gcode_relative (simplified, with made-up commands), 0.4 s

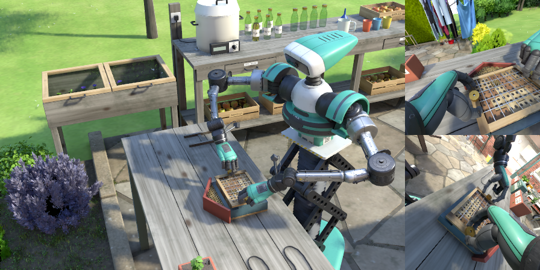R 424 -90 98, 0 -2 -100, 12 99 -2, 20, tips 15 28 124, 24 62 125, 6 63 125, -10 41 60, -21 40 54. L 481 106 97, -7 -50 -86, -95 29 -9, 52, tips 16 -14 124, 24 -80 126, 7 -80 125, -10 -40 66, -21 -39 59. Base. Camera 1414 1174 1263, -48 -71 -52, -82 57 -4

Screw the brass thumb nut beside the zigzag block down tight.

T1 G91 G1 X-0.3 Y-0.1 Z-0.7 A0.3 B-0.4 C-33.4 S5.2
T1 M100 (ring) 0.1 0.9 -1.6
T1 M100 (little) -0.3 0.3 -1.5
T2 G91 G1 X0.0 Y0.0 Z0.0 A0.0 B0.0 C0.0 S54.6
